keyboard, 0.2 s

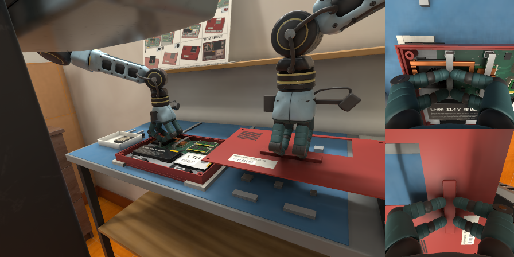R 173 196 367, 0 100 1, -57 0 -82, 9, tips 19 -13 108, 19 13 109, -19 13 109, -19 -13 109. L -120 254 683, 0 100 0, 82 0 -57, 1, tips 19 8 108, 19 -9 108, -19 -8 108, -19 8 108. Base. Camera 1073, -3 30 95, 99 11 0

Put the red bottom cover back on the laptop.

R> x9 L> f1 x1
